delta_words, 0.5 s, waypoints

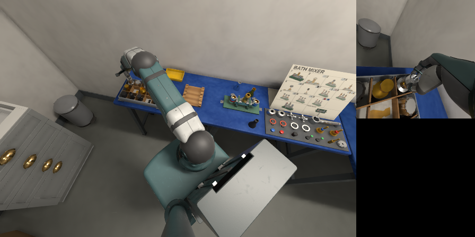R -363 759 747, 0 100 0, -56 0 83, 25, tips 15 26 124, 22 66 125, 4 66 126. Base. Head -38 62. Camera 856, 0 88 47, 100 0 0

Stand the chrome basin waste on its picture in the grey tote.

R left 1 down 29 tipaway 0 close 15t501515496i499492498m500494498 B500500500 E499500
